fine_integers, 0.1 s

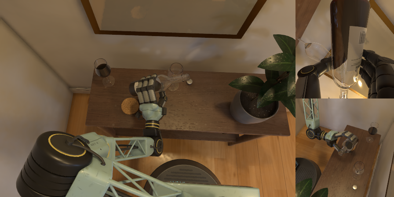R 580 242 1008, 100 -3 1, 1 61 80, 62, tips 0 -40 175, 30 46 178, 0 46 178, -30 46 178. Camera 207 236 1858, 33 4 -94, 6 -100 -2
57976,24236,100773,7341,14307,6978,6250,0,-4019,17538,3034,4554,17798,0,4561,17797,-3034,4565,17807

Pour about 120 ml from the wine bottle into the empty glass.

59967,26157,100753,8021,14221,8645,4798,0,-1228,16753,3034,2941,17527,0,2936,17531,-3034,2829,17537
